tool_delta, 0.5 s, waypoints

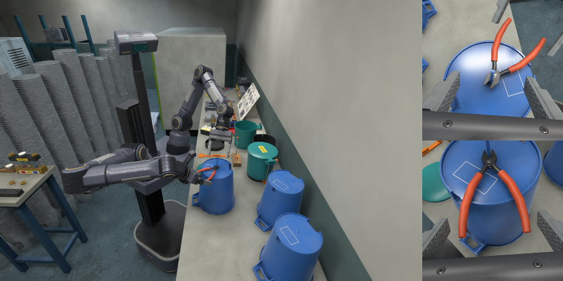R -50 658 717, 51 69 51, 71 0 -71, 110. L 34 599 813, -17 77 -62, -96 0 26, 80. Base. Camera 908, 0 54 84, 100 0 0

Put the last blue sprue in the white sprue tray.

R500501499500500500500 L499500519500500500444 B500500500
